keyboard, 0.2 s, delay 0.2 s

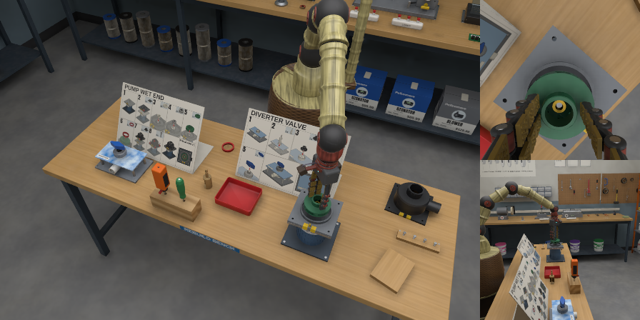R 248 1037 803, -1 100 0, 30 0 -95, 50. Base. Camera 1259, -1 72 69, 100 2 0

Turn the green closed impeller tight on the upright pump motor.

> x14
